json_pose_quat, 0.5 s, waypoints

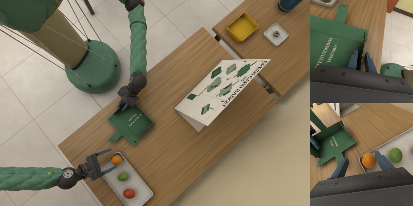R 730 -479 858, 50 62 -61, 78 -63 0, 79. L 624 -226 803, -18 -72 -67, -97 24 0, 21. Camera 847 -244 1759, -7 14 -99, 87 49 0
{"right": {"position": [0.730, -0.479, 0.858], "rotation": [0.189, -0.809, -0.386, -0.401], "gripper": 0.079}, "left": {"position": [0.624, -0.226, 0.803], "rotation": [0.319, 0.565, -0.719, 0.250], "gripper": 0.021}}

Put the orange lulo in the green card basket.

{"right": {"position": [0.740, -0.500, 0.850], "rotation": [0.191, -0.811, -0.362, -0.419]}, "left": {"position": [0.623, -0.225, 0.803], "rotation": [0.317, 0.566, -0.719, 0.250], "gripper": 0.000}}
